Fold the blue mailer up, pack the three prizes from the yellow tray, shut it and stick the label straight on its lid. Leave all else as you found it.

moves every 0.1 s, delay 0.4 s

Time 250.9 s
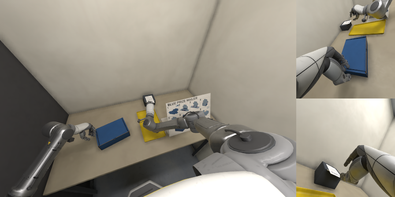C544 R509673407508560580506420560015t515529634i516573636m507547581r490543571e574618325 L406667327505599486457489410014t516468634i525436635m506439635r488442632e387625226 E477544

Lt501496501i500504500
Lt501495500
R500499499 Lt501494500
Lt501495499i499502499m500501499
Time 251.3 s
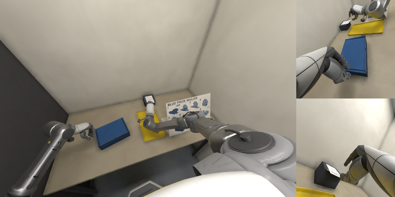C544 R509672407508560580506420560016t515528634i516573636m507547581r489544571e574618325 L406666327505599486457489410004t516463634i525442636m506444636r489445631e387625226 E477544

R500499499 Lt501487495i498507497m500504498
Lt503476489i497514494m500507496
R500499499 Lt502484493i498510496m500504498
Lt500494498i499505498m500501500
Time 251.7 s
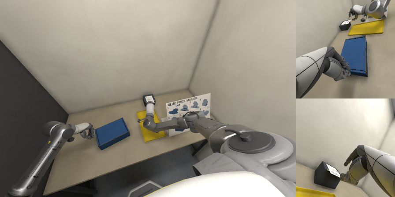C544 R509673407508560580505420560016t515528634i517573636m507547581r489544571e573618325 L406666327505599486457489410000t517457635i525445636m506445635r489445631e387625226 E477544

R501504503 Lt500501500i499501500m500499501
R502514511
R502521517 Li499502499
R502523520
R503519522
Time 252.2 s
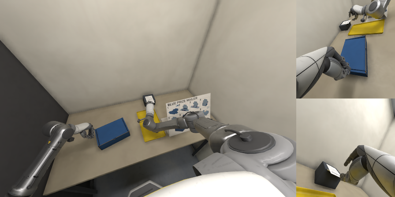C544 R508673407508560580506420560016t515528634i517573636m507547581r489544571e573618325 L406666327505599486457489410000t518455634i526445636m506447635r489445631e387625226 E477544

R503513525
R503506524
R502501520
R502498513 Lt500497500
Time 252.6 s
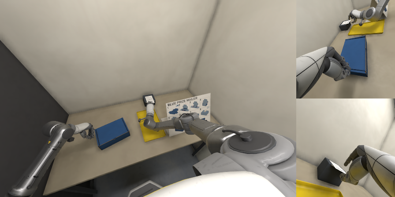C544 R509682415508560580505420560016t515528634i517573636m507547581r489544571e564621323 L406666327505599486457489410000t517456634i525445635m506446635r489445631e387625226 E477544

hold
R501499500 Lt500497499
Lt500497499i499503499
Lt500497499
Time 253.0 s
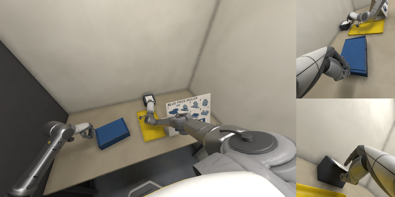C544 R510684424508560580505420560016t515528634i517573636m507547581r489544571e557620324 L406666327505599486457489410000t517456634i525445635m506446635r489445631e387625226 E477544

Lt500497499
Lt500497499
Rt500502501i500496500 Lt500497499
Rt501503501i500495500 Lt500497499
Rt501504501i500494500 Lt500498499
Rt501505500i500494500
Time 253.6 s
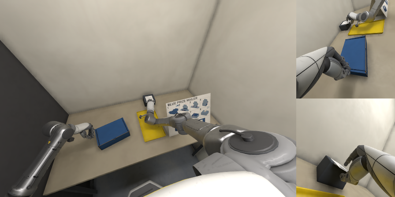C544 R510684424508560580505420560016t515528634i517573636m507547581r489544571e556620324 L406666327505599486457489410000t518455634i525445636m506446635r489445631e387625226 E477544

Rt501506500i500494500
Rt501506500i501494500
Rt501505500i501494500
Rt501505500i501494500
Rt501505500i501494500
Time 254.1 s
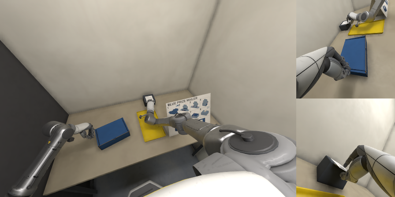C544 R510684424508560580505420560007t516533635i517566636m507547581r489544571e556620324 L406666327505599486457489410000t518456634i525445635m506446635r489445631e387625226 E477544

Rt501505500i500496500
Rt501505498i501494498m500500499
Rt501510496i501490496m500500497r500500497 Lt500497499
R501499500t501514494i502486494m500500496
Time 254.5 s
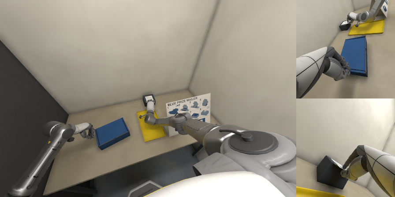C544 R510684424508560580505420560000t517539635i518560636m507547581r489544571e556620324 L406666327505599486457489410000t518456634i525445635m506446635r489445631e387625226 E477544

Rt501514495i502488495r500500497
Rt501514495i502490495m500500497r500500497
Rt501514495m500500497r500500497
Rt501513496i502489495m500500497r500500497
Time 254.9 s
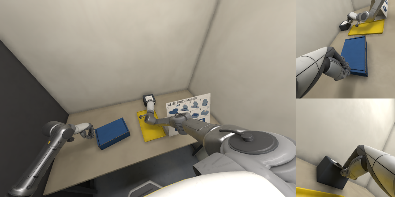C544 R510684425508560580506420560000t517539635i518557636m507547579r489544569e556620324 L406666327505599486457489410000t518456634i525445635m506446635r489445631e387625226 E477544

Rt500510497m500500497r500501497
Rt500508498m500500497r500501497
Rt500508497m500500497r500501497 E509504
Rt500508497i503486495m500500497 E532515
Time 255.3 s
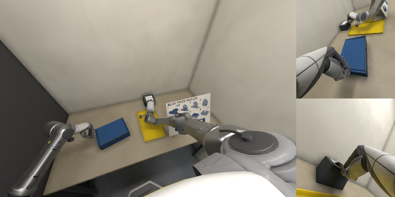C544 R510684425508560580506420559000t517543633i518558636m507547575r489544566e556620324 L406666327505599486457489410000t518456634i525445635m506446635r489445631e387625226 E477544

Rt500508497m500500497r500501498 E565530
Rt500508497m500501497 Li500502499 E593544
Rt500508497r500501499 E604549
Rt500508497m500501499 E593544
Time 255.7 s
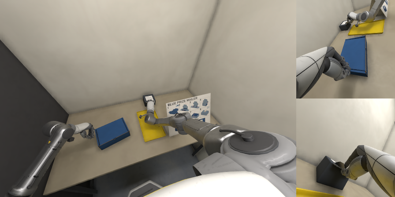C544 R513684425509560580506420559000t517543633i518558636m507547571r489545562e558620324 L407666329505599486456489411000t518456634i525445635m506446635r489445631e387625228 E478544

Rt500508497 E564530
Rt500509497 L500499499501500500500i499503500
Rt500509497
Rt500509497 Li499503499
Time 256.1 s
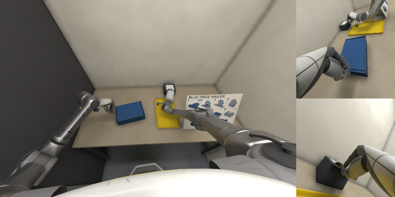C554 R581680412536560572527420553000t517543633i519558636m507548568r489546560e587617302 L448663359500599485428489432000t518456634i526445635m506446635r489445631e394621271 E499554

Rt500508497
Rt500508497
Rt500508497 Lt500496499
R499500498t500508497 Lt501496499
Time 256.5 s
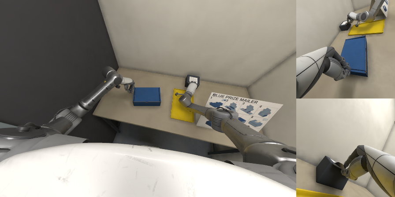C559 R610679398548560564535420548000t517543633i519558636m507548568r489546560e598615288 L470661368497599486417490444000t518456634i525445636m506446635r489445631e402620290 E508558

R499492496t501508497 Lt501496499i500499500
R498481494 Lt501496499
R496471489t500507498i501486494e532486495
R495464485t500508497i500489495
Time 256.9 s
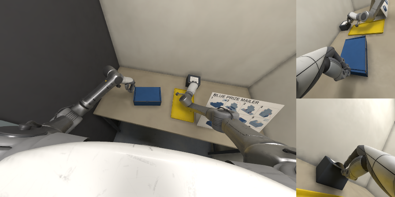C559 R610679398548560564535420548000t517543633i519558636m507548568r489546560e598615288 L470661368497599486417490445000t517457634i525448635m506446635r489445631e402620290 E508558

R493465485t501508498 Lt501497499
R489471486t501509497i502491496
R482480488500499500500
R473487489501498500500
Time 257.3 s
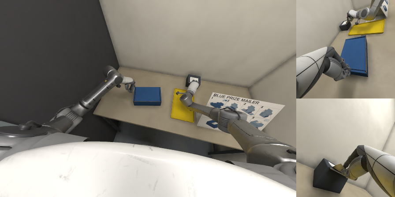C559 R609671395548560564536420549000t517543633i519554635m507548568r489546560e610610285 L470661367497599486417490445000t517458634i525448635m506446635r489445631e402620290 E508558

R461492488501497500500e492504502 Li501498500
R451496487500496500500e485507505 L500499499i501498500
R445497487500496500500e480510506
R443498486500496500500e476513505
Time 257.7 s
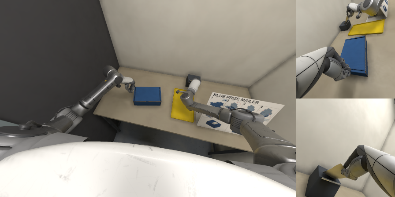C559 R603660390547561564535420549000t517543633i519555635m507548568r489546560e616609282 L470661368497599486417490445000t517458634i524448635m506446635r489445631e402620290 E508558

R443498486500496500500e474513505
R444499486500496500500e472512506
R444499486501496500500e471512506
R444498486501496500500e469511506
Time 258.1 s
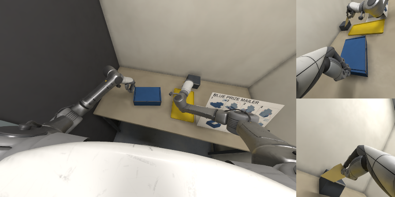C559 R583659385543560567533420551000t517543633i520555635m507548568r489546560e609612284 L470661368497599486417490445000t517458634i525448635m506446635r489445631e402620290 E508558

R444498486500496500500e468510506 Lt501497499
R444498486500496500500e466509505
R444498486500496500500e464509504
R444498486500496500500e463508503 Lt501498499
